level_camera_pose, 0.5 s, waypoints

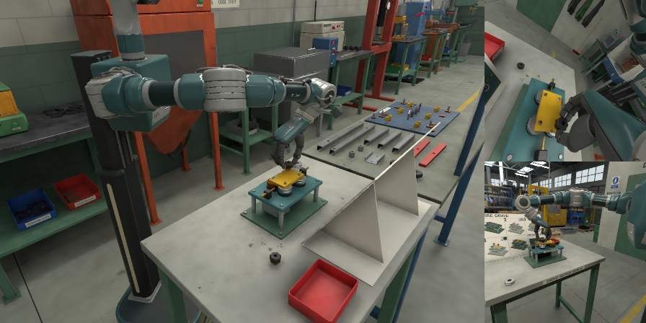R 128 421 793, -1 100 1, -91 0 -42, 24, tips 15 25 124, 23 66 125, 6 63 125, -11 43 56, -22 42 51. Base. Camera 566, -1 46 89, 100 3 0
R532605448499600501409500458024t500500500i500500500m500500500r500500500l500500500 B500500500

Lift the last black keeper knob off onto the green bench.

R532605448499600501419498559037t501495500i501506500m501510499r500498506l501498506
